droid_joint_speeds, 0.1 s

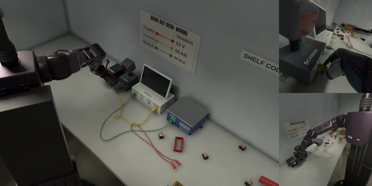R joints 65 42 -126 50 -101 76 10, 393 -495 46, 13 -45 -88, -93 -37 6, 3, tips 11 29 104, 13 52 105, 5 38 53, -8 37 47, -18 35 43. Torso joints 849. Base. Camera -829 -165 1139, 69 -27 -68, -35 -94 1

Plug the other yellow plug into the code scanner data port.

[-0.06, -0.07, 0.01, -0.19, 0.03, 0.01, -0.04, 1.00, 0.000, 0.000, 0.000, 0.000, 0.000, 0.000, 0.000, 0.000, 0.000, 0.000, 0.000, 0.000, 0.000, 0.000, 0.000, 0.000, 0.000, 0.000, 0.00]
